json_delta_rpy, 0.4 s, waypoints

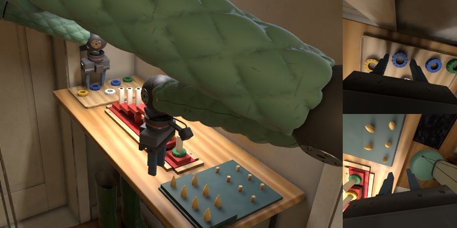R 453 -291 106, -1 0 -100, -97 -23 1, 35. L 811 361 29, 5 17 -98, 95 -30 0, 57. Base. Camera -169 -800 684, 71 53 -47, 62 -78 5

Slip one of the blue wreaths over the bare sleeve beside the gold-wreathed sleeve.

{"right": {"position": {"x": 0.1, "y": -0.2, "z": 0.0}}, "left": {"position": {"x": 0.1, "y": -0.4, "z": -8.3}, "rotation": {"roll": 0.0, "pitch": -0.1, "yaw": 0.0}}}
